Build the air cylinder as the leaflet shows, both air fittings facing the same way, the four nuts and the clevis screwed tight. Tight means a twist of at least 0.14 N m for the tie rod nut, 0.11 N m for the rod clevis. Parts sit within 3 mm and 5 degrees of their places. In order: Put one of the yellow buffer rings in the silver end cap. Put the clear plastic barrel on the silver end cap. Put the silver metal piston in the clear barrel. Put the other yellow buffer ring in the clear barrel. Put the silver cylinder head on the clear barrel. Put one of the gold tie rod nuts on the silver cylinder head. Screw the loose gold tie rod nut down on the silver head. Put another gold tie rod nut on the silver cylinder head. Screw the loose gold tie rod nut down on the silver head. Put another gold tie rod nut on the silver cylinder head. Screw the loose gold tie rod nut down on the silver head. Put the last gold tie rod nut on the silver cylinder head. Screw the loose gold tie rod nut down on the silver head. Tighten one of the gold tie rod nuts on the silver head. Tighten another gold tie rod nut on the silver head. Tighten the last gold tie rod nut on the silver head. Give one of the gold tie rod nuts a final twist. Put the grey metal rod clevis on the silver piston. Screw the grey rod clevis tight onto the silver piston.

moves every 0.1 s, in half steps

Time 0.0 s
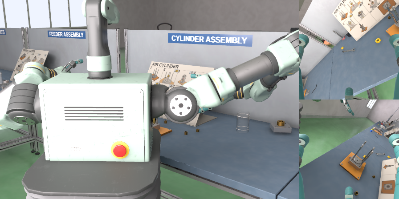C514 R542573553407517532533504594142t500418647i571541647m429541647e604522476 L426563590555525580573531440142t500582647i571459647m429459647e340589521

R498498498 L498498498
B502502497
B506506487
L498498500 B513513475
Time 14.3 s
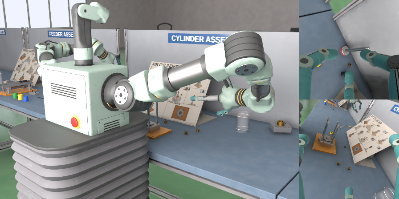C514 R557573549448517584585504552142t500418647i571541647m429541647e557522450 L450576733543562566534421552046t500531646i527485647m473485647e370539650

L500640496e502548510
L498636496e510544512
L498630496e514544512
L498608498e514540510
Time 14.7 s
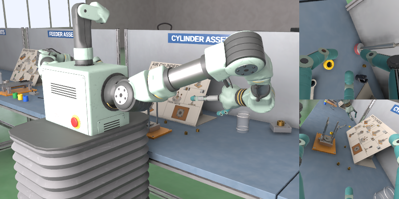C514 R557573549448517584585504552142t500418647i571541647m429541647e557522450 L450598733543562566534421552046t500531646i527485647m473485647e370548651

L498582498
L500544498
hold
L500500498
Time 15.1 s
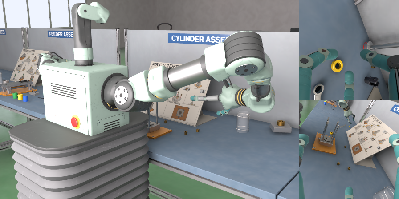C514 R557573549448517584585504552142t500418647i571541647m429541647e557522450 L450609733543562566534421551046t500531646i527485647m473485647e371552652

hold
hold
L510512496
L522526494
L530536493
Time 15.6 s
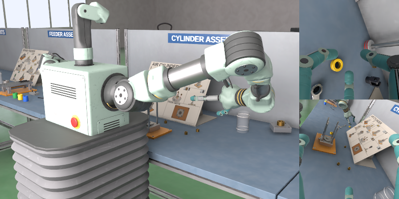C514 R557573549448517584585504552142t500418647i571541647m429541647e557522450 L453612732543562566534421551046t500531646i527485647m473485647e373553653

L526538495
L518536496
L506534498
L500528498
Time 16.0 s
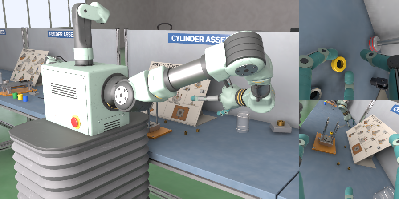C514 R557573549448517584585504552142t500418647i571541647m429541647e557522450 L456619732543562566534421552046t500531646i527485647m473485647e377557655

L500520498
L500512498
hold
hold
Lm500497501
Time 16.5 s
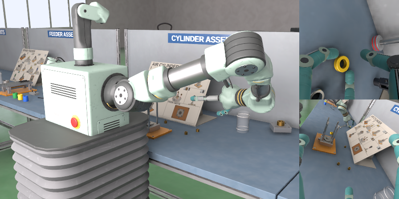C514 R557573548448517584585504552142t500418647i571541647m429541647e557522450 L456621732543562566534421551044t500531646i527487646m474487646e377558655

Li499497501m499497501
Lt500497501i496499501m503499501
Lt500490500i490503500m504501500
Lt500490500i495501500m505501500
Lt500494500i494501500m505501500
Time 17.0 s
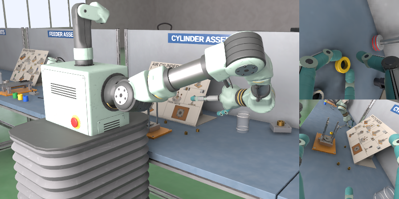C514 R557573549448517584585504552142t500418647i571541647m429541647e557522450 L456621732543562566534421551032t500522647i521489647m477489646e377558655

Lt500497500i496501500m504500500
Lt500498499i495501499m504500499
Lt500496498i492503497m507502497
hold
hold
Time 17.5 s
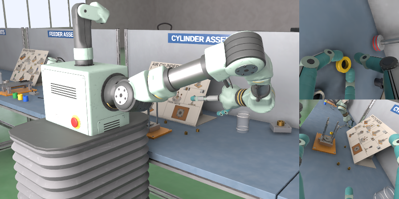C514 R557573549448517584585504552142t500418647i571541647m429541647e557522450 L456622732543562566534421552027t500519645i520491646m478490646e377558655

hold
L498496498
hold
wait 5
Re504502504 L500470494500502500500e502480500
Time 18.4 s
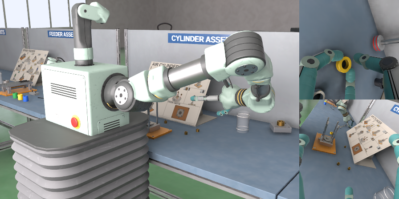C514 R557573549448517584585504552142t500418647i571541647m429541647e557522450 L456622732543562566534421552026t500517645i520491646m478491646e377558655

L502442486498504502500
L513414456496512508500
L524408423492522514500
L532408391490534520500
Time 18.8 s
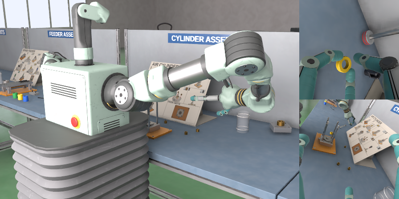C514 R557573549448517584585504552142t500418647i571541647m429541647e557522450 L458610726545565562540424551026t500517645i520491646m478491646e374551653

L539412371487542524500e478452486
L543420359485550524500e492456490
L545426353483556524500e500456492
L545434353484562520500e508456494
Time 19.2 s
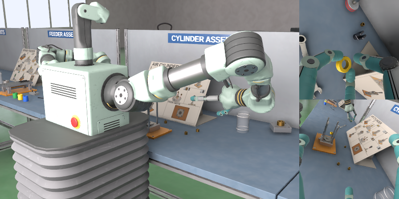C514 R557573549448517584585504552142t500418647i571541647m429541647e557523450 L465596702550576543563435542026t500517645i520491646m478491646e371542651

L545438353486564516500
L545442357486566512500
L545446357486568508500
L543450359486570502500
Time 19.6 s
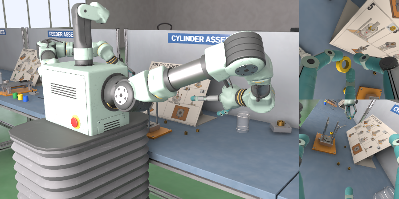C514 R557573549448517584585504552142t500418647i571541647m429541647e557522450 L472587679554582519579443521026t500517645i520491646m478491646e373536650

L543454359486570496500
L545456357488568490500e534490509
L547460353488568486500e538492511
L547462349488566482500e544496513
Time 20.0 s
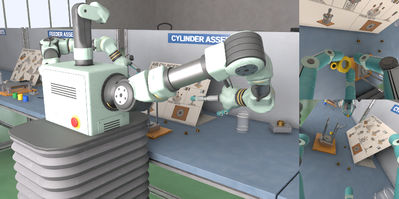C514 R557573549448517584585504552142t500418647i571541647m429541647e557522450 L481579653558581490581441492026t500517645i520491646m478491646e377534651

L547466345488562478500e548502515
L549474343491556476500e556508517
L549480343491550474500e564508517
L547494351491542474500e566514517
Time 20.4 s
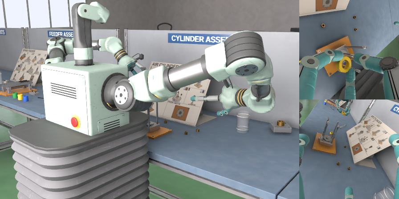C514 R557573549448517584585504552142t500418647i571541647m429541647e557522450 L491573622559571461562430466026t500517645i520491646m478491646e386534654

L541508367492534478500e568514515
L528528401494524482500e556522513
L517540438496516488500
L507532470
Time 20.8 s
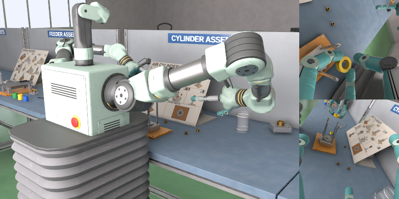C514 R557573548448517584585504552142t500418647i571541647m429541647e557522450 L497577603558563449548423458026t500517645i520491646m478491646e396536656

hold
L498502498498500498500
hold
hold
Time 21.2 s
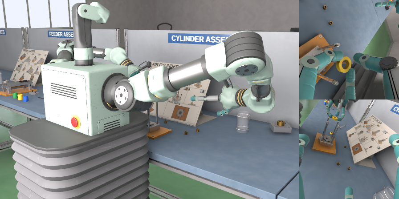C514 R557573548448517584585504552142t500418647i571541647m429541647e557522450 L497579601559562448546421459026t500517645i520491646m478491646e397538657

hold
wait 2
L498500500
hold
hold
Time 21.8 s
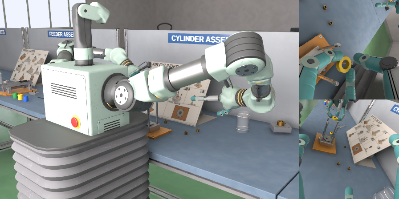C514 R557573548448517584585504552142t500418647i571541647m429541647e557522450 L497579601559562448546421459026t500517645i520491646m478491646e397538657

hold
L498526498504500504500
L498556498508500508500
L498580496
L498588498504500504500
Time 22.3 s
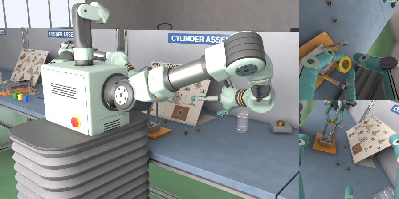C514 R557573548448517584585504552142t500418647i571541647m429541647e557522450 L497586601557565449548424457026t500517645i520491646m478491646e399539657

L496594498502500502500e518534508
L496594500
L496582500
L496568500
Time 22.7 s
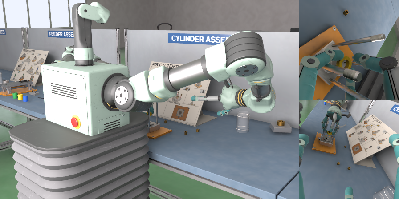C514 R557573548448517584585504552142t500418647i571541647m429541647e557522450 L498604601556566450549425456026t500517645i520492646m478491645e403546658

L496550500
L496534500
L496518500
hold
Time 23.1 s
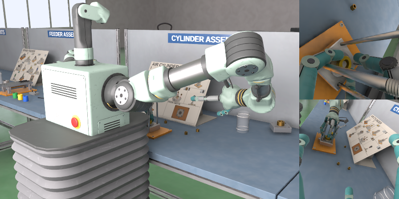C514 R557573548448517584585504552142t500418647i571541647m429541647e557522450 L497611601556566450549425456026t500517645i520492646m478491645e404550659

hold
hold
L498496500t500501500i494500498m505499499
L498494500t500505501i498497499m502497500
